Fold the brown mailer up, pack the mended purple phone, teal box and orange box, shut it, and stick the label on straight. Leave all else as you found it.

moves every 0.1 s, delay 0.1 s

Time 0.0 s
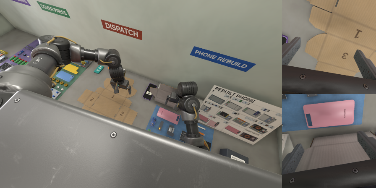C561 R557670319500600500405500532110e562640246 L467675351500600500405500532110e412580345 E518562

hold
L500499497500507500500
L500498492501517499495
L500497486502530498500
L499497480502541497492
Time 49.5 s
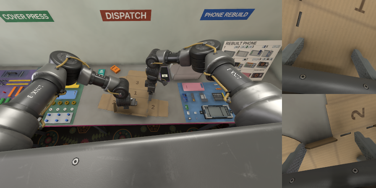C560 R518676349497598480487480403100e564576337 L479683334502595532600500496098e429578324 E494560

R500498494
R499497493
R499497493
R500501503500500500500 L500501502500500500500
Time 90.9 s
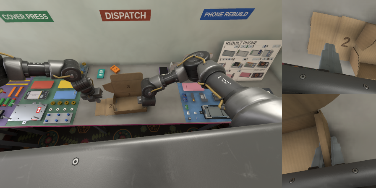C560 R508681343496589546600500509009e560586333 L427666331511599501599489510000e379563309 E494560

L498538501502500481500
L521541505502500487500e505531495
R502507503 L527534505e515526506
L524521503501500498500
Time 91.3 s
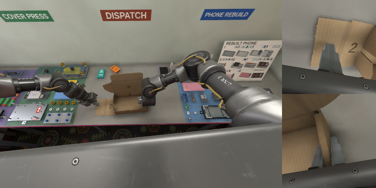C560 R508681343496589546600500509009e561586333 L427680331533594503594467509000e368573297 E494560

L516509502
L513502502500500499500
L515501502
L514497502
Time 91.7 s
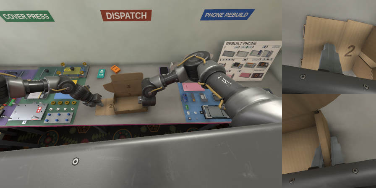C560 R509681343496589546600500509009e561586333 L433683332534594504594466509000e372577300 E494560

L510491502502500499500
L508485502504500500500
L509480502508500500500
L513478503512500499500
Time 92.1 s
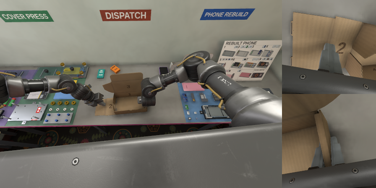C560 R508681343496589546600500509009e561586333 L436679332534594507594466508000e372576299 E494560

L516480505516501496514
L516483507518501494500
L514485508518503491527
L509483508518504489500
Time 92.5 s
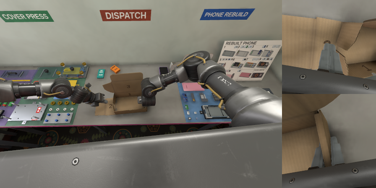C560 R508681343496589546600500509009e561586333 L442671333539589526592460499006e367575295 E494560

L513483509517504488527
L525487510516504490500e498513490
L534497510513501498508
L533506510509496510500
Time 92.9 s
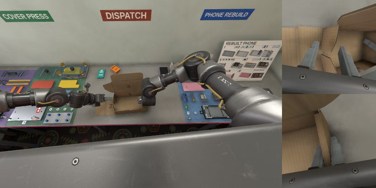C560 R509681343496589546600500509009e561586333 L449666336552575541585450484047e363579287 E494560

L525511508505491518503
L516513505501489521500
L508511503500490516500
L503506502500494509500
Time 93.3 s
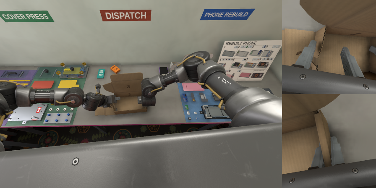C560 R508681343496589546600500509009e561586333 L457669338530581550595470492051e374585297 E494560

hold
hold
L499501501
hold
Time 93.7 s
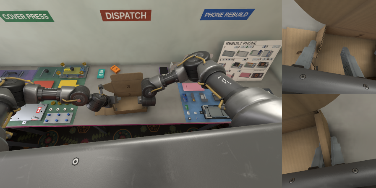C560 R508681343496589546600500508009e561586333 L458670338524582551597475495051e379586302 E494560

hold
L497487500499500501500
L490474498497500501478
L468472493492498504500e485463504
L445484486485497508460e479458499
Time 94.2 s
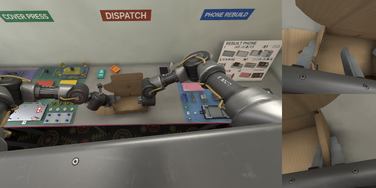C560 R508681343496589546600500508009e561586333 L456666338524583550597475495051e378582302 E494560

L429499484479496511461e479461495
L425513484475495512466e486472495
L430532488472496513500
L442544492471497512500
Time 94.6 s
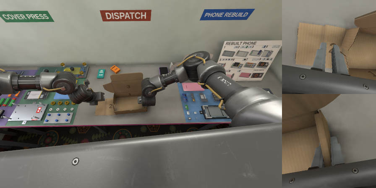C560 R508682343496589546600500509009e561587333 L433664333511595531599487504005e371569301 E494560

L460548496477498508500
L477541499486499503500
L490526499
L496511500
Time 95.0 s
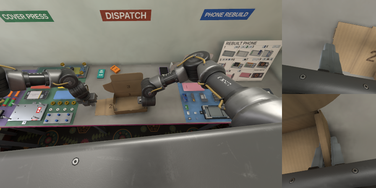C560 R508681342496589546600500508009e560587332 L416680330500600501600500509000e375573303 E494560

hold
hold
L501504501
L501506500
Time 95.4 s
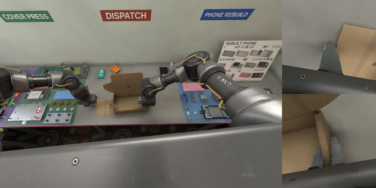C560 R508682343496589546600500508009e561587333 L415682330500600500600500509000e376574303 E494560

L502507500
L502505501500499500500
L504503502
L507502502
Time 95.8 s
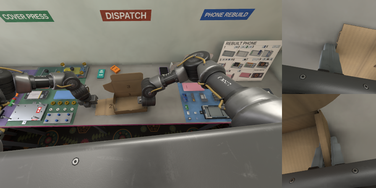C560 R508682343496589546600500508009e561587333 L416684330500600500600500509000e376576304 E494560

L509501502
L508498502
L506492502
L507486502
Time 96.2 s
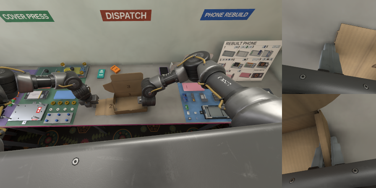C560 R508682343496589546600500508009e561587333 L417684330499600500600501510000e378576304 E494560

L511479502
L515474502
L524471503e507482511
L533472504
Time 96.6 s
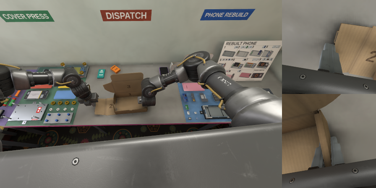C560 R509682343497589546600500508009e561587333 L419677330499600500600501510000e377572305 E494560

L544479505
L551490506
L552505506
L544514505
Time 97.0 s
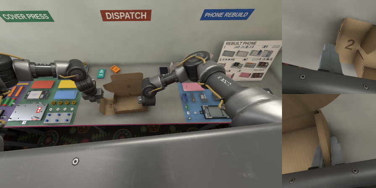C560 R508681343496589546600500508009e561587333 L432667332500600501600500510000e384567312 E494560

L516503503
L485488500500500499500
L454486496501500490500
L440499494501500481500e421493443
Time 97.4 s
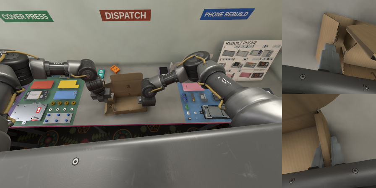C560 R508681342496589546600500508009e560586332 L440668332500600501600500509000e390568315 E494560

L454519495502500476500
L483532500503501478500
L512541503502501484500
L526540505501500491500
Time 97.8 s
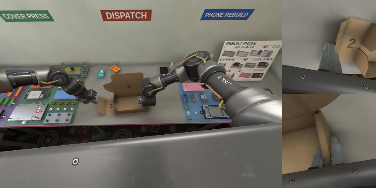C560 R509681343496589546600499509009e562586333 L425672331526597502596474509000e368571297 E494560

L527528504
L522518502
L514505504
L511501502
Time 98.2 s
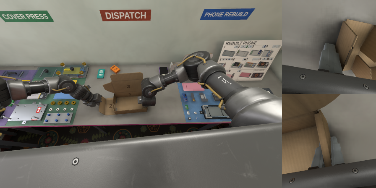C560 R508681343496589546600500508009e561586333 L433683332534594503594466509000e371580297 E494560

L511496502
L512491502501500499500
L514485502503501498500
L516481501506501498500
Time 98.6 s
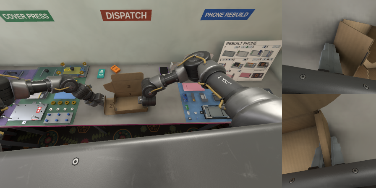C560 R509681343497589546600499508009e561586333 L435682332532595504594468509000e373580299 E494560

L520478503511501497500
L524478504514501496514
L526481506517502493500
L525486507518503490527
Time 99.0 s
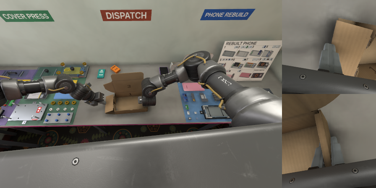C560 R509681343497589546600499508009e562586333 L438674333533593515594466505000e369577296 E494560

L518487508519504488500e483509475
L512482509518504487519e482505474
L519485510516504489500e492510483
L530491511515503493508e505518495
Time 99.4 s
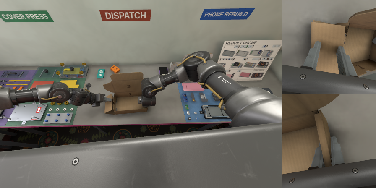C560 R509681343497589546600500508009e561586333 L445668335546582534588454491040e363580288 E494560

L535501510511498504500
L529509509508493514503
L520514506503490520500
L512515503500489519500
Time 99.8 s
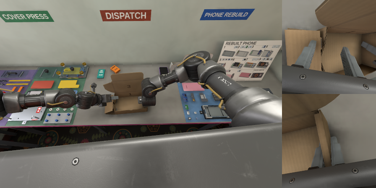C560 R509682343496589546600500508009e561587333 L456667338544577547590458485051e369586291 E494560

L506509502499492513500
hold
hold
hold
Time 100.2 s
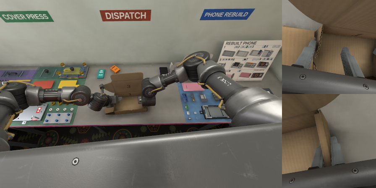C560 R508682343496589546600500508009e560587333 L459670339524583551597475494051e379589300 E494560

hold
hold
L499489500499500500494
L496477498496500500489
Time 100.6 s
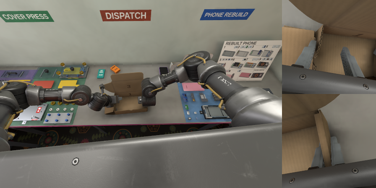C560 R509682343496589546600500509009e561586333 L459670339524583551597475495051e380589300 E494560

L486466491488499502500
L472464484480498503500e495449518
L457469482481498502500
L448478483486499498500
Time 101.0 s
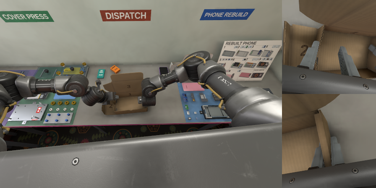C560 R508682343496589546600500509009e561586333 L455659335523589540597476498040e378578305 E494560

L444490483492499494500
L446497483496499492500
L457505481498496493500
L471508481499494494500
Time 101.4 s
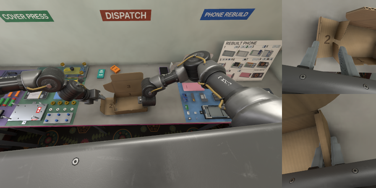C560 R509681343496589546600500509009e561586333 L436653329527592528596471503040e361569290 E494560

L486507487
hold
hold
hold
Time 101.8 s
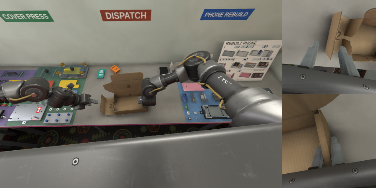C560 R509681343496589546600500509009e561586333 L428655323530591529594466508040e354570278 E494560

L506508503501499506497
L512516505504498512491
L518526509506498516500e537517546
L518531513506498517488e543522547
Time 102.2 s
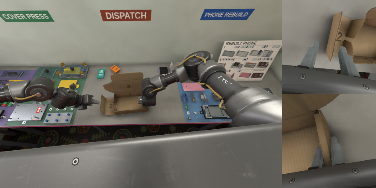C560 R509681343496589546600500509009e561586333 L430658324524592531596472509040e357572284 E494560

L514531514504499512500e535522533
L507526511e520519513
L501517507
hold
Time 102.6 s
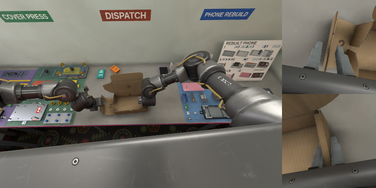C560 R508681343496589546600500509009e560586333 L435669328509593537599487509028e369579295 E494560

hold
L500500501500500500482
hold
hold
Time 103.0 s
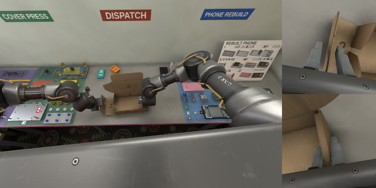C560 R508681343496589546600500509009e561586333 L435671329509592537599487509028e370580296 E494560

hold
hold
hold
L500500501500500500490
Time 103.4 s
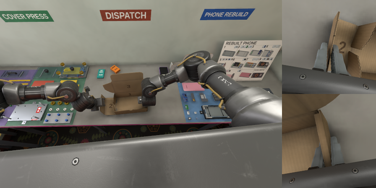C560 R508681343496589546600500509009e561586333 L435670329509592537599487509009e370580296 E494560

hold
hold
L502495501499500503500
L504488501499500506500
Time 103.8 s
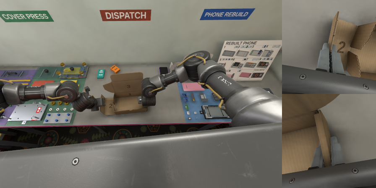C560 R508681343496589546600500509009e561586333 L435670329509592537599487509002e370580296 E494560

L508481502
L511478502500500504500
L517477502499500505500e533481533
L523477502499501507500e553469545
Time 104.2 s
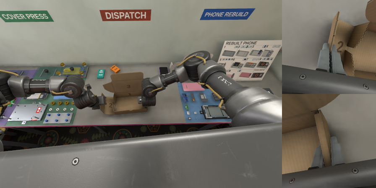C560 R508681343495589546600500509009e561586333 L437664329503593537599493510002e376577303 E494560

L527480504499501509500e569459550
L530483504499501510500e579458545
L532487504499501510500e583461536
L531491503500500508500e574468526
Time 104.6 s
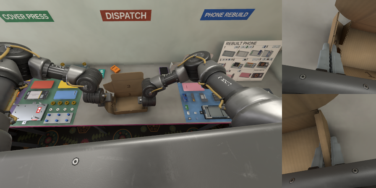C560 R508682343495588546600500509009e561586333 L447657330492593535599504509002e400564321 E494560

L521495502500500505500e552478514
L510498501e523491505
L502500501
hold
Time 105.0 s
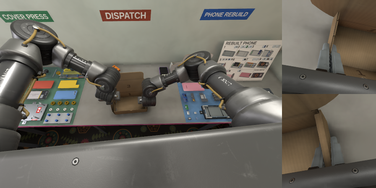C560 R508681343495588547600501509009e561586333 L454654330484592535599513509002e420555327 E494560

hold
L498500501500500500526
L491502500500500499538
L475509498501500497500
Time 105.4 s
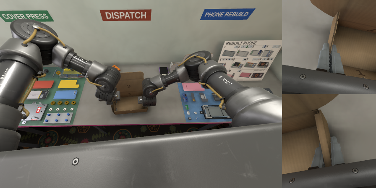C560 R508681343495588546600501509009e562586333 L455654330485593535599513509002e420555327 E494560

L460514496501500493518
L456500497499501489500
L459482498497502485476e402484455
L462485500494504480500e396486436
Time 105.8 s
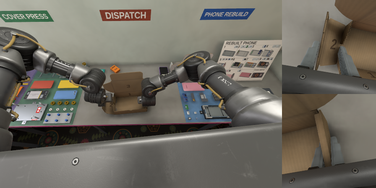C560 R508681343496589546600500509009e561586333 L442657329492593535599505509038e399557321 E494560

L461503500492506476484e398503420
L466526503491506477500
L475542506492505481495
L488548507492503487500
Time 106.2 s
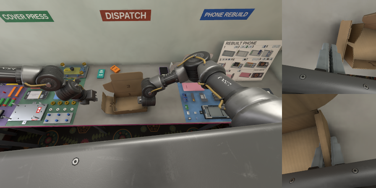C560 R508681343496589546600500509009e561587333 L428656329519595526598479504004e364556297 E494560

L495542506494502491500
L499526504496501495500
hold
hold
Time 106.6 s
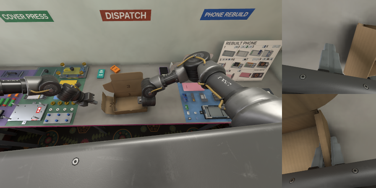C560 R508681343496589546600500509009e561587333 L424671331532593517594467503000e362567292 E494560

hold
hold
L509512502499500500500
L519522503498500500500
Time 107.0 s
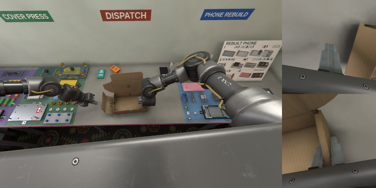C560 R508681343496589546600500509009e561587333 L425672331533593517594466504000e362567292 E494560

L529523503e523518520
L532513505e522513519
L530502504501500499500e516504515
L525493503502500498500e509502508
